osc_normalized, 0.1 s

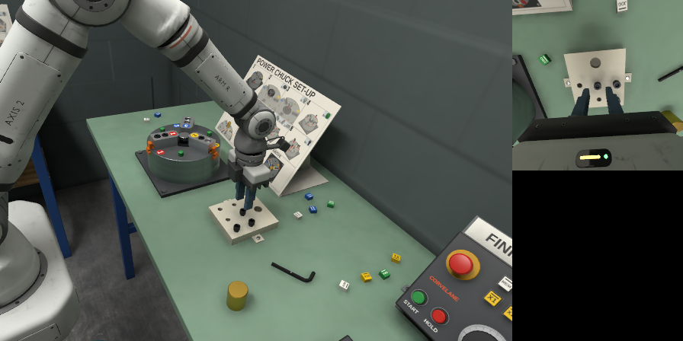R 565 -73 931, 0 0 -100, -8 -100 0, 30. Base. Camera 146 -556 1474, 55 60 -58, 79 -61 12

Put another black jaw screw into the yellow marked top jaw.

[0.000, -0.001, -0.024, 0.000, 0.000, 0.000, 0.46, 0.000, 0.000, 0.000]
